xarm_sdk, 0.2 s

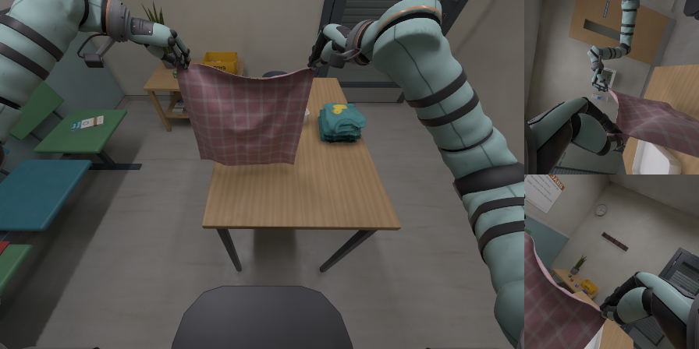R 591 -114 1195, 42 33 -85, 85 17 49, 0, tips 11 33 105, 18 37 104, 3 39 106. L 597 181 1189, 41 -35 -84, 14 94 -32, 0, tips 11 -30 104, 17 -36 103, 6 -38 105. Base. Head 0 48. Camera 118 1 1400, 60 0 -80, 0 -100 0
right.set_servo_cartesian([591.0, -114.2, 1194.9, 149.8, -12.0, 108.5])
right.set_gripper_position(0)
right.move_thumb(11.3, 33.0, 104.9)
right.move_index(17.5, 37.1, 103.6)
right.move_middle(3.0, 38.9, 105.6)
left.set_servo_cartesian([597.1, 180.6, 1189.2, -159.4, 25.6, -179.4])
left.set_gripper_position(0)
left.move_thumb(11.0, -30.0, 104.0)
left.move_index(16.5, -36.0, 103.2)
left.move_middle(5.9, -37.5, 105.1)
base.move(0.0, 0.0, 0.0)
head.move(0.1, 47.9)

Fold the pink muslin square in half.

right.set_servo_cartesian([601.6, -121.0, 1195.3, 148.7, -12.0, 108.0])
right.move_thumb(18.1, 69.5, 83.8)
right.move_index(14.5, 16.9, 91.0)
right.move_middle(5.0, 26.6, 97.7)
left.set_servo_cartesian([608.0, 177.3, 1188.6, -158.8, 26.6, -177.8])
left.move_thumb(14.7, -45.8, 98.5)
left.move_index(16.3, -27.4, 99.0)
left.move_middle(4.4, -32.1, 101.7)
